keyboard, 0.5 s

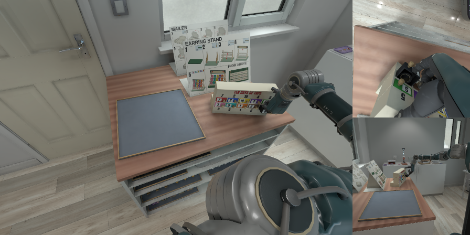R 436 482 538, 6 50 86, -4 87 -50, 63, tips 15 -8 124, 15 97 126, 6 44 75, -10 40 66, -22 39 60. Base. Head -50 48. Camera 1422, 0 74 67, 100 0 0

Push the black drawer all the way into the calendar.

> r20 w1 k5 j1 x11 thumb 1 -16 -1 middle 0 0 -1 ring 0 0 -1
